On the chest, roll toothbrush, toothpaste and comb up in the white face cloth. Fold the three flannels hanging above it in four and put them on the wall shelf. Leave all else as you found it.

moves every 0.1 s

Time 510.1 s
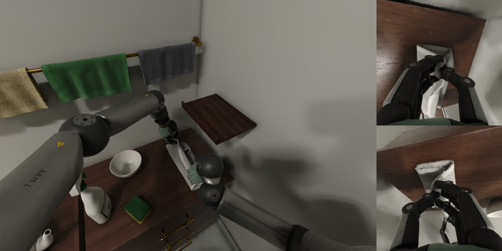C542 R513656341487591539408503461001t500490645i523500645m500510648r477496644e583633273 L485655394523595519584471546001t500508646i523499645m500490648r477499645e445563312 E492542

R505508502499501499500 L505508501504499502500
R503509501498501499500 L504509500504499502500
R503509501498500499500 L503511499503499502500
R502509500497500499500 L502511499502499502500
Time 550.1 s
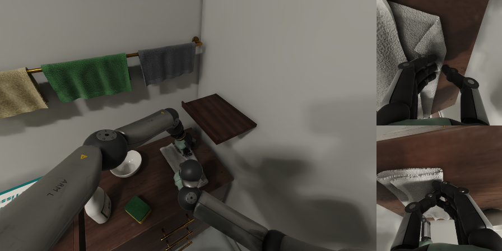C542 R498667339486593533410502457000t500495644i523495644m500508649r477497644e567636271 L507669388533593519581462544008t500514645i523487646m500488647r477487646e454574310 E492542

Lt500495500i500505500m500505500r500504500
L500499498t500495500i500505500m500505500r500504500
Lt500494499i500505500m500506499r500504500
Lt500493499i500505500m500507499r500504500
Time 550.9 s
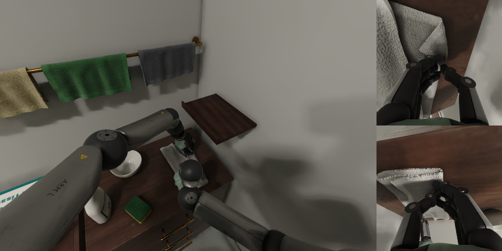C542 R498667339486593533410502457000t500495644i523495644m500508649r477497644e567636271 L507669388533593519581462544002t500510646i523498647m500491648r477497646e454574310 E492542

Lt500492497i500501499m500506498r500500499
Lt500489495i500503498m500507497r500502498
Lt500487494i500504498m500508496
Lm500509497r500503499
Lm500509497
L500499498t500489495
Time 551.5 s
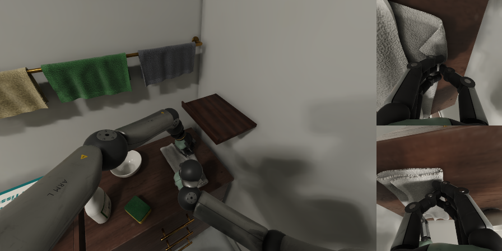C542 R498667339486593533410502457000t500495644i523495644m500508649r477497644e567636271 L507669388533593519581462544000t500508645i523501645m500490648r477500645e454574310 E492542

L500499499
hold
L501499498
L501500498
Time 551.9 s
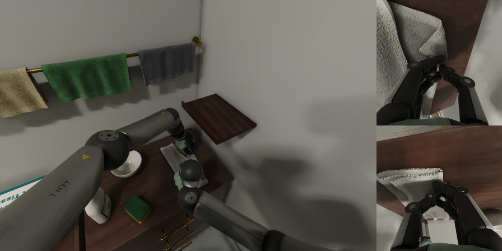C542 R498667339486593533410502457000t500495644i523495644m500508649r477497644e567636271 L507669388533593519581462544000t500507645i523502644m500490648r477500645e455574310 E492542

hold
L500499499
L500499499
hold
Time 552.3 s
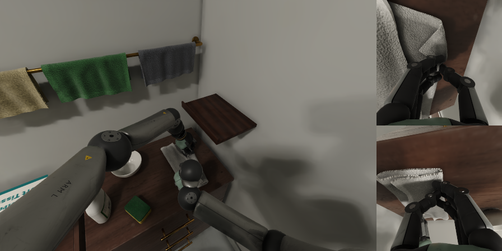C542 R498667339486593533410502457000t500495644i523495644m500508649r477497644e567636271 L508669388533593519581462545000t500507645i523502644m500490648r477500645e456574310 E492542

hold
hold
hold
hold
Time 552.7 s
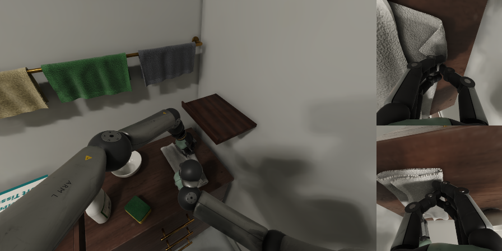C542 R498667339486593533410502457000t500495644i523495644m500508649r477497644e567636271 L508669388533593519581462544000t500507645i523502644m500490648r477500645e456574310 E492542

hold
hold
hold
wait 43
L500498498
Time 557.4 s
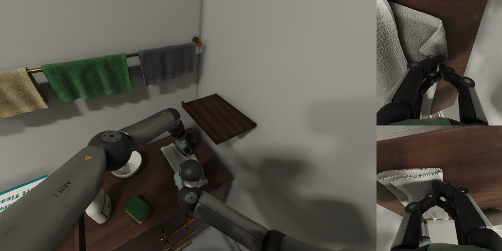C542 R498667339486593533410502457000t500495644i523495644m500508649r477497644e567636271 L508669388533593519581462544000t500507645i523502644m500490648r477500645e456574310 E492542

L501496499500500499500
L502493500501500498500
L502491501502500497500
L501490502502500497500
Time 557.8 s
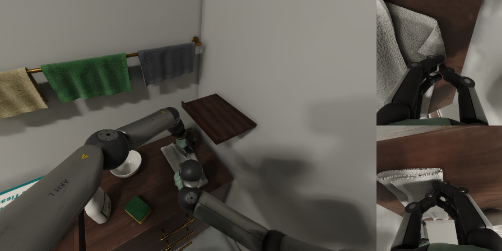C542 R498667339486593533410502457000t500495644i523495644m500508649r477497644e567636271 L509667389535592520580460544000t500507645i523502644m500490648r477500645e454573310 E492542

L501489502502500497500
L501489501502500496500
L501490501502500496500
L500490502502500496500
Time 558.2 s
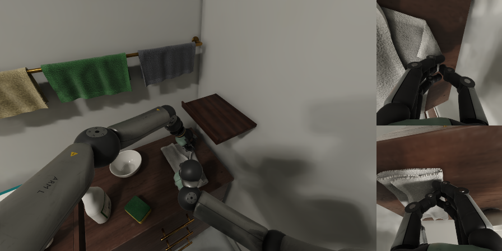C542 R498667339486593533410502457000t500495644i523495644m500508649r477497644e567636271 L509663391540589522578454543000t500507645i523502644m500490648r477500645e448572311 E492542

L501489502502500496500
L500490502502500496500
L499491501502500496500
L499492500502500497500
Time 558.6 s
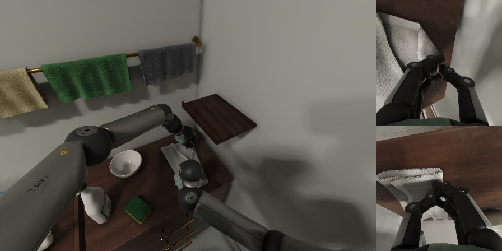C542 R498667339486593533410502457000t500495644i523495644m500508649r477497644e567636271 L510659392545586525575449542000t500507645i523502644m500490648r477500644e443571311 E492542

L499494500
L499497499501500499500
L500498499
hold
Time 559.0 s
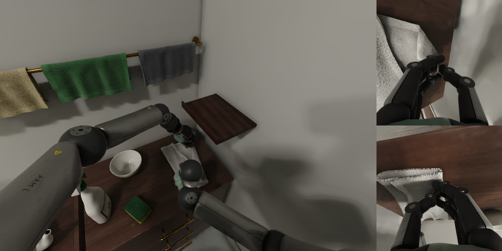C542 R498667339486593533410502457000t500495644i523495644m500508649r477497644e567636271 L509658393546585526574447541000t500507645i523502644m500490648r477500644e441571311 E492542

hold
hold
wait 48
L500498499500500499500
L500496500501500498500
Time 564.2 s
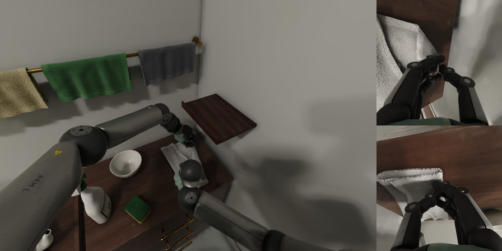C542 R498667339486593533410502457000t500495644i523495644m500508649r477497644e567636271 L510657393547584526574446541000t500507645i523502644m500490648r477500644e441571311 E492542

L500494501502500497500
L500493502502500496500
L499492502502500496500
L499491502502500497500
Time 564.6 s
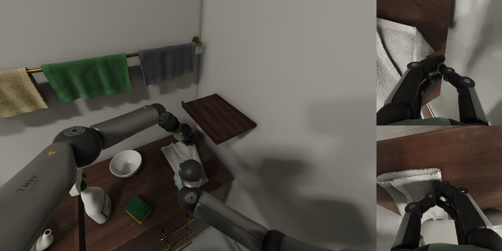C542 R498667339486593533410502457000t500495644i523495644m500508649r477497644e567636271 L510654394551581529571441539000t500507645i523502644m500490648r477500644e438572311 E492542

L499491502502500497500
L498491502502500497500
L497491501501500497500
L497491500501500498500
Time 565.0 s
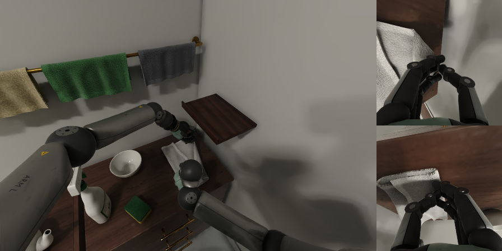C542 R498667339486593533410502457000t500495644i523495644m500508649r477497644e567636271 L509651396555578530568437538000t500507645i523502644m500490648r477500644e434571311 E492542

L496491500501500498500
L497492500
L497493500501501499500
L498495499
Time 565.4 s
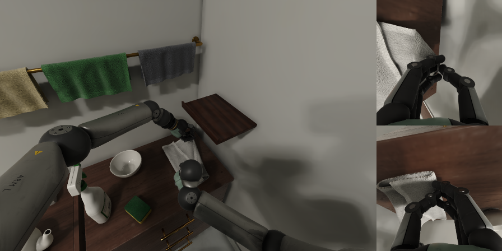C542 R498667339486593533410502457000t500495644i523495644m500508649r477497644e567636271 L508648396556577531567436537000t500507645i523502644m500490648r477500644e431570310 E492542

L499497499
L500498499
hold
hold
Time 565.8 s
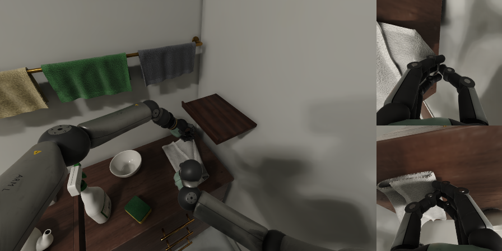C542 R498667339486593533410502457000t500495644i523495644m500508649r477497644e567636271 L508648397556577531567436537000t500507645i523502644m500490648r477500644e431570310 E492542

hold
hold
L500498499
hold
hold
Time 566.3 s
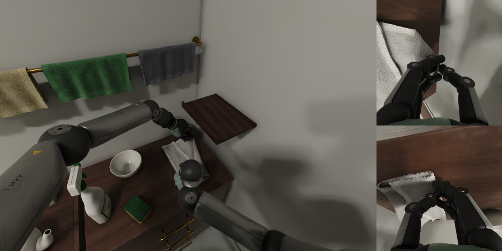C542 R498667339486593533410502457000t500495644i523495644m500508649r477497644e567636271 L508647397556577531567436537000t500507645i523502644m500490648r477500644e431570310 E492542

hold
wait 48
R500494499501500500500t500508496i500501500m500488495r500501500
R502489499502500501500t500499499i500510502m500497497r500509502
R505485500502501501500t500486500i500520502m500508497r500521502
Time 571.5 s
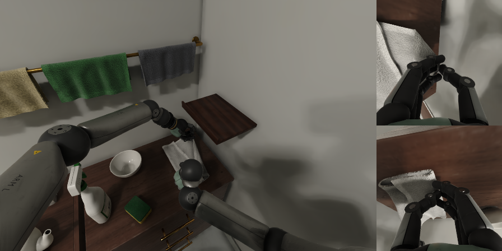C542 R498665339485593534410502457000t500495645i523497644m500508649r477499645e569635272 L508647397556577531567436537000t500507645i523502644m500490648r477500644e431570310 E492542

R509483500503502501500t500481500i500523502m500515498r500524502e514493513
R514484503504503502500t500481501i500517501m500516499e515494509 Le503505500
R518488505503504502500i500514500r500511500e514497502
R520491506503504501500t500493500i500509500m500506500
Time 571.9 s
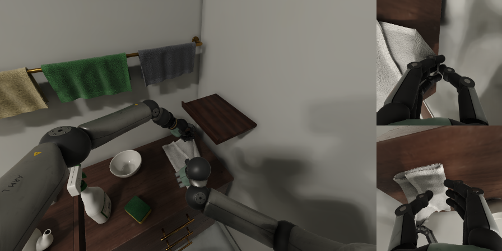C542 R504659341485591539408501461028t500476645i523520646m500522646r477522647e576633276 L508647397556577531567436537000t500507645i523502644m500490648r477500644e431571310 E492542

R520493506503504501500 L500499499
R520496506503505501500
R521498506503505501500e503506482
R521499507503504501500
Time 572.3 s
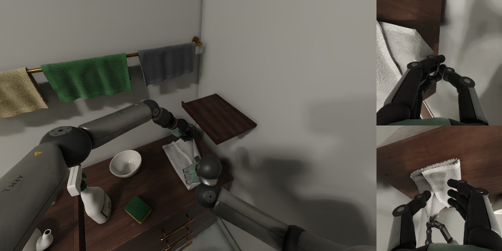C542 R513657344486589544405501467034t500474645i523525646m500525647r477525646e580634271 L508648397556577531567436537000t500507645i523502644m500490648r477500644e431571310 E492542

R521500506503504501500
R520501507503505501500
R519501506503505501500
R515501505502504501500
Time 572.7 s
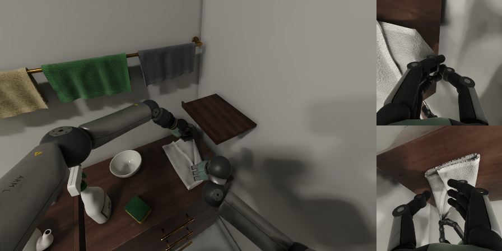C542 R522658348487586549403500474034t500473645i523525646m500525647r477525646e578637262 L508648397556577531567436537000t500507645i523502644m500490648r477500644e431571310 E492542

R510501503502503501500
R505501501
hold
hold
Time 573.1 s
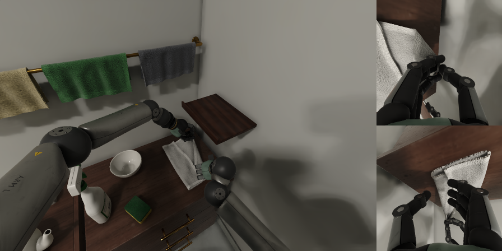C542 R525659349487586550403500476034t500473645i523525646m500525647r477525646e575639257 L508648397556577531567436537000t500507645i523502644m500490648r477500644e431571310 E492542

hold
R501499501t500503500i500497500m500497500r500497500
R501499502500499499500t500505500i500496500m500495500r500495500
R501500504500498499500i500496500m500495500
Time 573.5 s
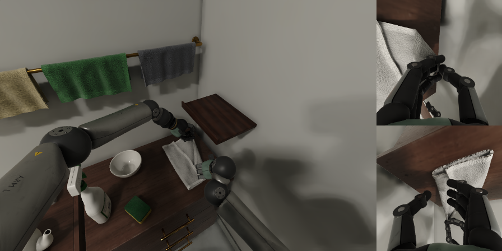C542 R525659350488586550403500476030t500475645i523523646m500523647r477523646e574639258 L508648397556577531567436537000t500507645i523502644m500490648r477500644e431571310 E492542

R502501506500498499500t500505500i500496500m500495500r500495500
R503503506500498499500t500501500i500501500m500499500r500500501
R503504506501498499500t500504499i500498500m500498500r500498500
R501505505501498500500t500501500i500499500
